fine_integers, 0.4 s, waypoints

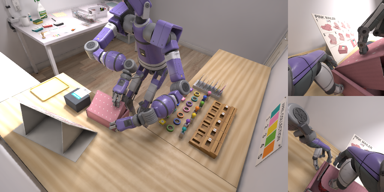R 465 188 137, 26 9 -96, 94 22 27, 43, tips 15 19 125, 24 76 125, 6 77 125, -10 40 66. L 542 243 53, -5 -55 -83, -92 34 -18, 47, tips 15 -16 124, 24 -79 126, 6 -78 125, -10 -40 66. Base. Camera 932 670 838, -60 -41 -69, -63 77 9
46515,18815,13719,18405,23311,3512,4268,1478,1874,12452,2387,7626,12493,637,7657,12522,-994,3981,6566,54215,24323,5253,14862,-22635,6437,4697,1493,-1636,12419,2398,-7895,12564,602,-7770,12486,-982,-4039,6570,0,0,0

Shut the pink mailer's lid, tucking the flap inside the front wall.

46408,18691,10701,17671,22189,5143,3914,1578,2185,12339,2414,7676,12488,638,7640,12517,-996,3979,6575,54100,24284,5192,14807,-22653,6414,4375,1488,-1631,12415,2359,-7212,12456,602,-7804,12473,-980,-4039,6580,8,5,0
